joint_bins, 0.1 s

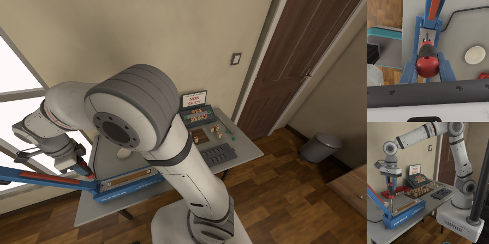R joints -55 19 98 0 62 -50, 355 420 262, 0 1 -100, 97 25 0, 31. Torso joints 486. Base. Camera 3 123 724, 70 -24 -67, -33 -94 0

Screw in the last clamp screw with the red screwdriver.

128 128 128 128 128 82 0 128 128 128 128
